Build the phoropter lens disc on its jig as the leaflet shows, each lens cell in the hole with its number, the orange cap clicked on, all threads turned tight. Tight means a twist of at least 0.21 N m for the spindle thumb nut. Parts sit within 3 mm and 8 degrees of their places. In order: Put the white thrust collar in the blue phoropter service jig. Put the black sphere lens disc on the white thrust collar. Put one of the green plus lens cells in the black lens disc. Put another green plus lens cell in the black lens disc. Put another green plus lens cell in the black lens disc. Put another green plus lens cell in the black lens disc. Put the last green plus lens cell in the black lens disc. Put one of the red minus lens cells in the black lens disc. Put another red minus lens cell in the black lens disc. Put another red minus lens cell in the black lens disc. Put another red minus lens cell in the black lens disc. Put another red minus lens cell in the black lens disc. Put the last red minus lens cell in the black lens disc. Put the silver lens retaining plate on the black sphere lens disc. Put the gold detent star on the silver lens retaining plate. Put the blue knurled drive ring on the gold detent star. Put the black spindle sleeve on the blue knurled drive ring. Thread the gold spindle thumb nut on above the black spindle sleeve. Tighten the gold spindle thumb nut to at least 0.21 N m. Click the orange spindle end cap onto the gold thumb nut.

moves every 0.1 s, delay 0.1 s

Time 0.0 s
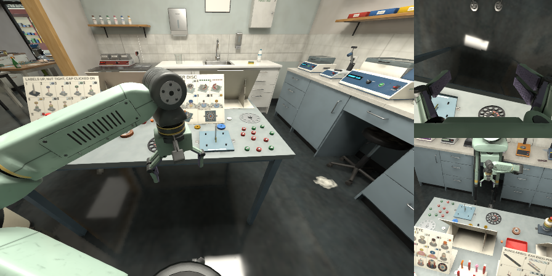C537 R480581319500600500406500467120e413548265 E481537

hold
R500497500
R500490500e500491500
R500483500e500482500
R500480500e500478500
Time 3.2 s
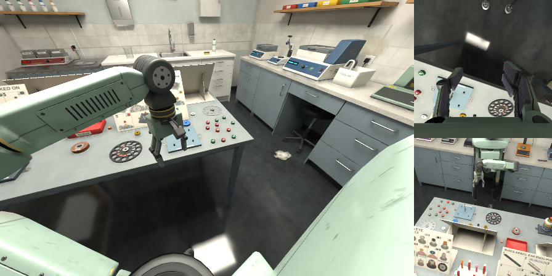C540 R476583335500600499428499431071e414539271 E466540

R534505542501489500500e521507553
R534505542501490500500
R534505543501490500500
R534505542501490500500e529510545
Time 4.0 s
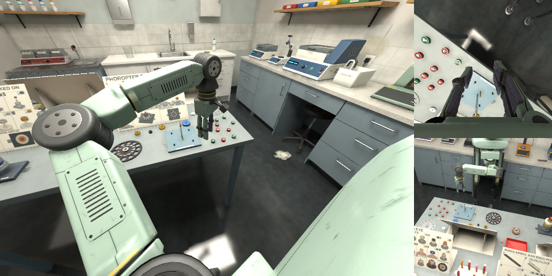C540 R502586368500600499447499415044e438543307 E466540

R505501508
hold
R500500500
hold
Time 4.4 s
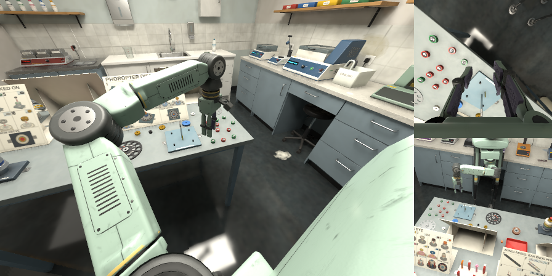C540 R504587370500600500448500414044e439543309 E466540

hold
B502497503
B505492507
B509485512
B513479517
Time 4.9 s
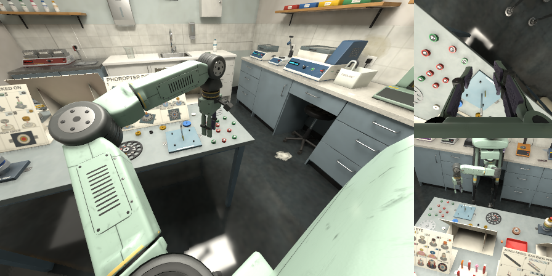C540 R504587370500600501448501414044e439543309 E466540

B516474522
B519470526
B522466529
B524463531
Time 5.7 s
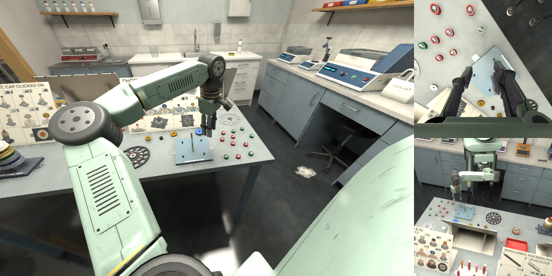C540 R504587370500600500448501414044e439543310 E466540

B526460534
B524463531
B521467529
B519470526
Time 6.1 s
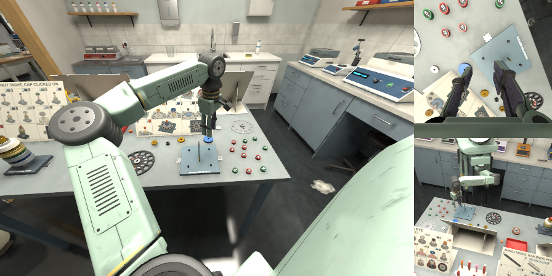C540 R504587370500600500448500414044e439543309 E466540

B516474522
B514479518
B510484513
B506490509
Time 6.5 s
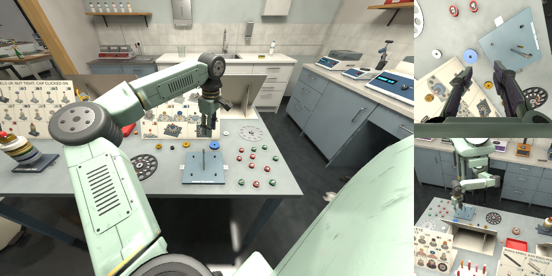C540 R504587370500600500448500414044e439543309 E466540

hold
hold
hold
hold
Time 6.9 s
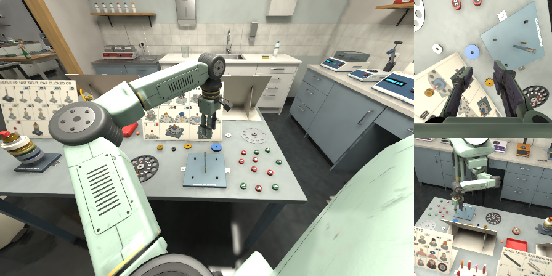C540 R504587370500600500448500414044e439543309 E466540

hold
R505502503500499500500
R511505507500497501500
R521508513501492502500
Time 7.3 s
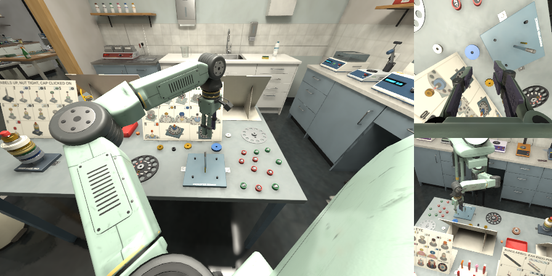C540 R505587371500600500449500414044e442543311 E466540

R530509518502488503500
R534509522502485504500
R535509525502482505500
R533509527502482505500
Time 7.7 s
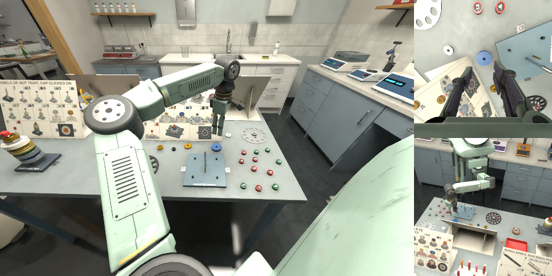C540 R518591379494600501467499406044e457543319 E466540

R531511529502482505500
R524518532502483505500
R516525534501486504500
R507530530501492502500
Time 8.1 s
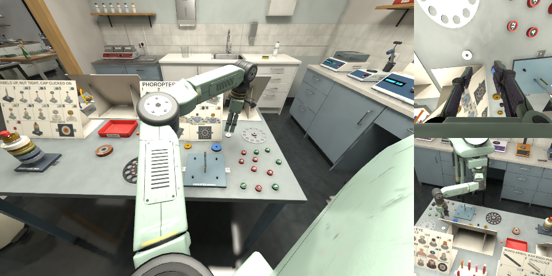C540 R530597392486599500492499400044e478548327 E466540

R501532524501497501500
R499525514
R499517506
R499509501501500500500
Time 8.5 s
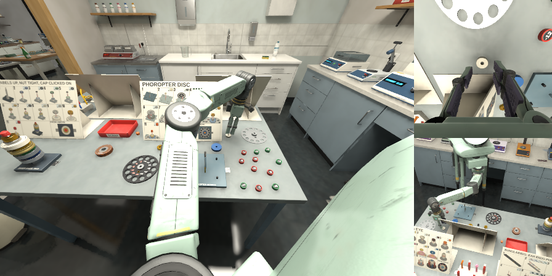C540 R531609400485599499497499400044e483554330 E466540

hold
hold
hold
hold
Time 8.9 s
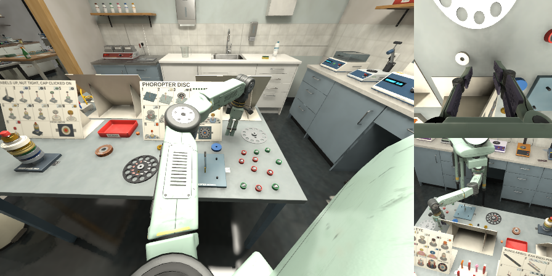C540 R531610400485599500497500400044e483554330 E466540

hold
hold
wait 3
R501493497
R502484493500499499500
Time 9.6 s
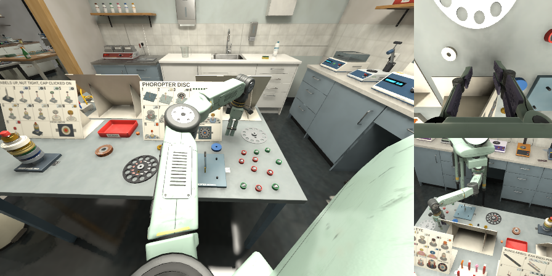C540 R531610400485599500497500400044e483554330 E466540

R502470486500497498500
R500461480500495498500
R492457476500494498500
R482462476500493497500
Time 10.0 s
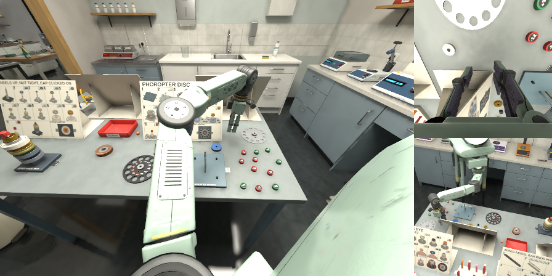C540 R531596393487599500502500400044e477545326 E466540

R468472476500493496500
R458482477499492496500
R451489479499492496500
R449495481500492496500
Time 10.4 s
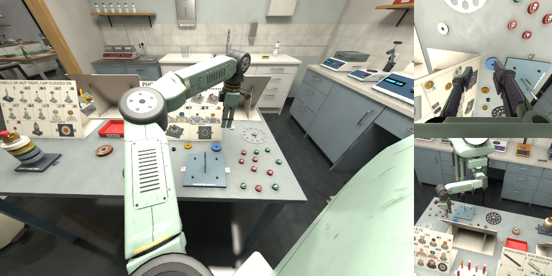C540 R516585383493600500513501401044e457539317 E466540

R449500482500492496500e450508476
R449503484499493497500e454513476
R451505486499494497500e461510476
R456505486500495498500
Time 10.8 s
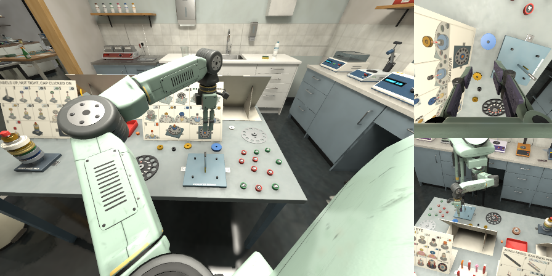C540 R495585376498600500524501403044e437542306 E466540

R468504489500497499500
R481503494
R491502498499499500500
hold
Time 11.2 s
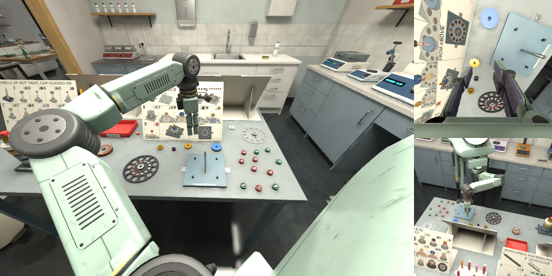C540 R482587372500600501528501404044e430543300 E466540

R499500500
hold
R500500500
hold
B499499500
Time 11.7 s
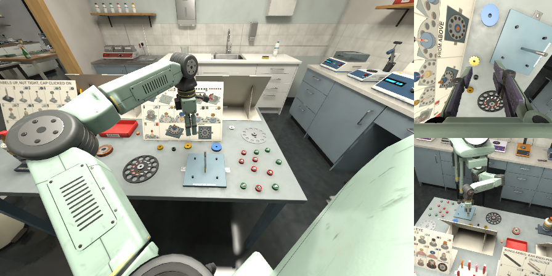C540 R482587372500600500528500404044e430543300 E466540

B498495500
B495489500
B493482500
B491477500
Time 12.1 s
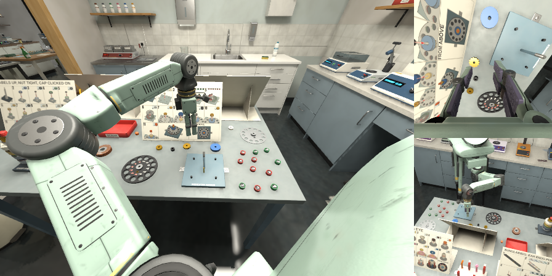C540 R482587372500600500528500404044e431543300 E466540

B488472500
B486467500
B485464499
B484461499
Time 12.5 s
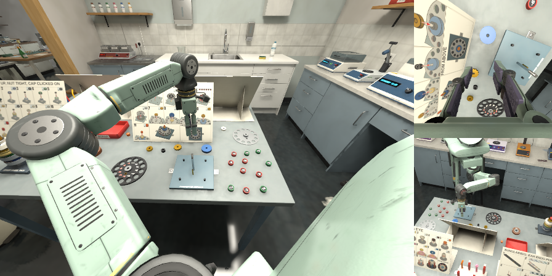C540 R482587372500600500528500404044e432543301 E466540

B484460500
B483458500
B483459500
B483459500
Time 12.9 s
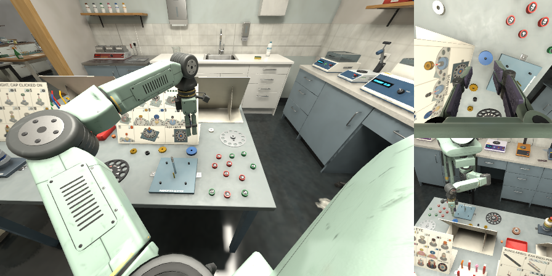C540 R482587372500600500528500404044e433543301 E466540

B484461500
B485464499
B486466500
B488471500
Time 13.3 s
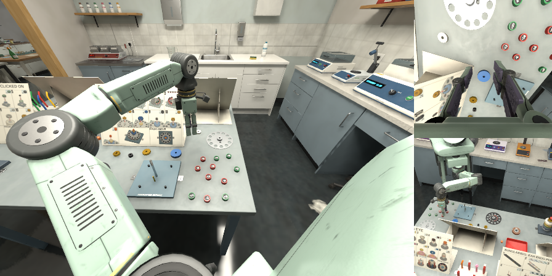C540 R482587372500600500528500404044e432543301 E466540

B491476500
B493481500
B495487500
B496493500
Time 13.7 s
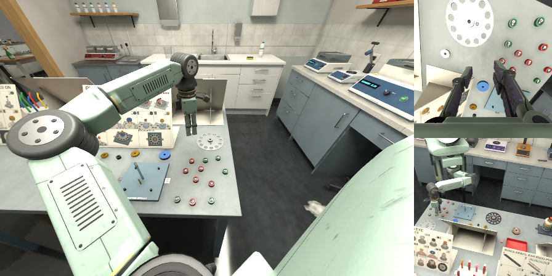C540 R482587372500600500528500404044e431543300 E466540

hold
hold
hold
hold
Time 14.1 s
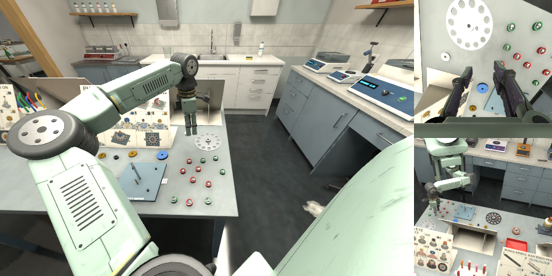C540 R482587372500600500528500404044e430543300 E466540

hold
hold
R500504508
R500509519
R501516533500501500500
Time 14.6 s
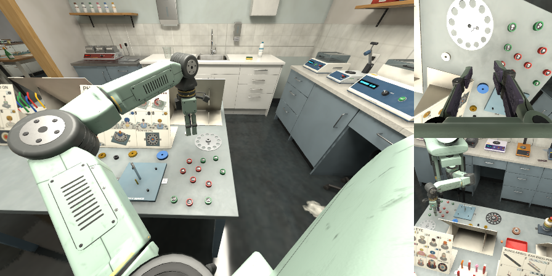C540 R482588374500600500528500404044e432544303 E466540

R500522545500502500500
R495526549500503500500
R488528549501503500500
R480529543501503500500
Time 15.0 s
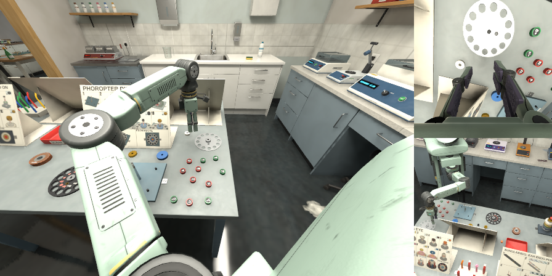C540 R481597393500600499525499403044e442552315 E466540

R476530534
R483526520
R491520510
R497510503
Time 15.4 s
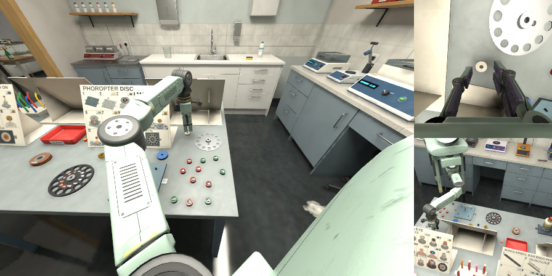C540 R473609405501600499523499403044e447559320 E466540

R499503501501501501500
hold
hold
hold
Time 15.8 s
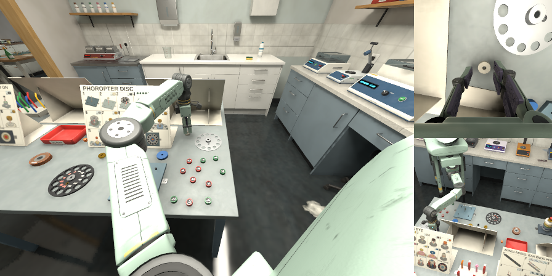C540 R473611406500600500522500402044e446559320 E466540

hold
hold
R499506498
R499512497500499500500
R499514498
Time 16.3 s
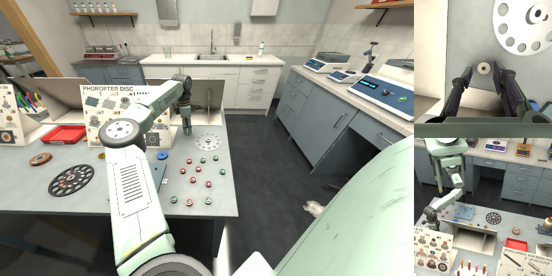C540 R472613405500600500523500403044e445560319 E466540

R500512499
R500507500
hold
hold
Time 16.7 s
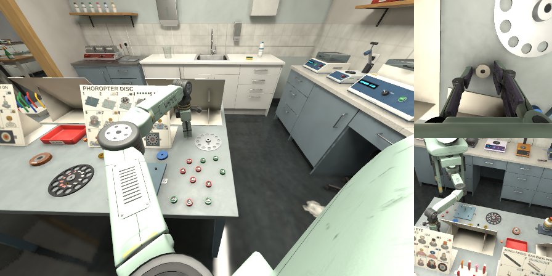C540 R472616405500600500523500403044e444562319 E466540

R500500500500500500460
R500500500500500500460
R500500500500500500460
R500500500500500500460
hold
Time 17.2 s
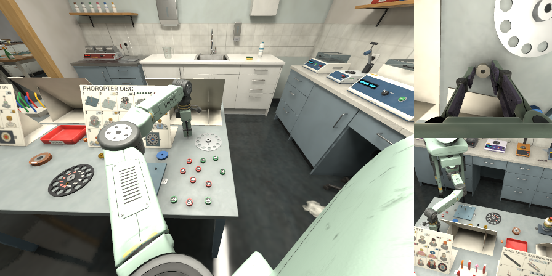C540 R472616405500600500523500403028e444562319 E466540

hold
hold
hold
R500492499
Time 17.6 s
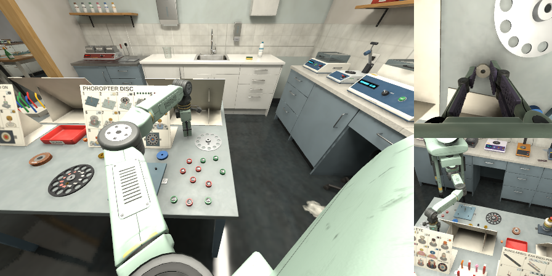C540 R472616405500600500523500403028e444562319 E466540

R502482497500499500500
R507471488500495500500
R512465477500492500500
R510463467500490500500
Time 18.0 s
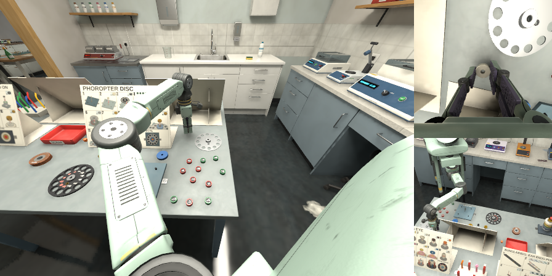C540 R475605400499600500529501404028e442555316 E466540

R504467460500489499500
R495472456499487499500
R487475455498486499500
R480478456499485499500
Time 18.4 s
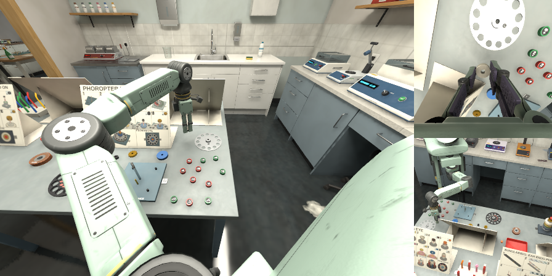C540 R474592381500600501547501412028e431546303 E466540

R475481457499485499500
R471483458499484500500
R470485460498484500500
R469487460498484499500
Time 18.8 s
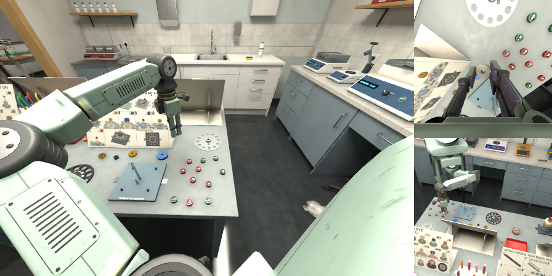C540 R462585364500600501566501424028e420540285 E466540

R467487459499484499500
R466489460499485500500
R465492460499485500500
R465495459499486500500
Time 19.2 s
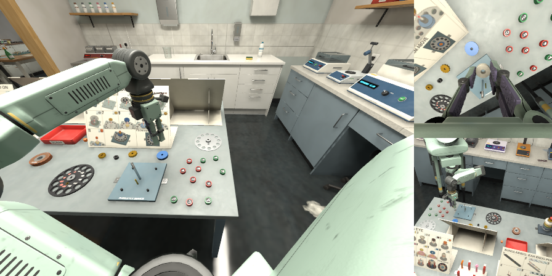C540 R448580346500600501581500441028e413538265 E466540

R464498458499487500500
R467503460499489500500
R471508464499491500500
R480508474500495500500
